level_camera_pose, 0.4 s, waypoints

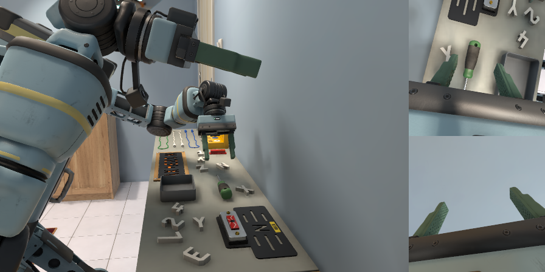R 53 8 451, 96 29 -3, 3 3 100, 110. L 42 269 938, 8 82 -56, -99 1 -14, 65. Base. Camera 381, 0 22 98, 100 1 0
R513502363596529497503503600110 L511567485508582444401501486065 B500500500

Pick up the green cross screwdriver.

L511568485509582444401501486061
